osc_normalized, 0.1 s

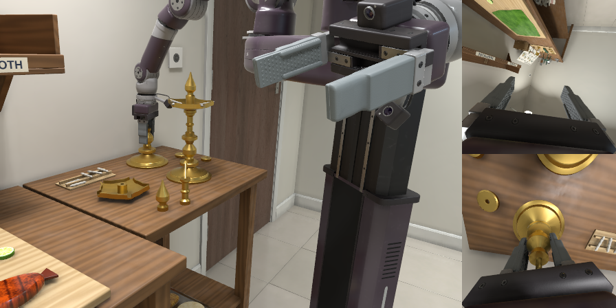R 334 -548 87, 2 -1 -100, 48 88 0, 43. L 293 428 377, 94 13 -31, -18 98 -13, 94. Base. Camera 447 713 403, -30 -91 -28, -95 30 5

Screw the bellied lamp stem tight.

[-0.003, 0.004, 0.000, -0.007, 0.003, 0.205, -0.24, 0.000, 0.000, 0.000, 0.000, 0.000, 0.000, -1.00, 0.000, 0.000, 0.000]
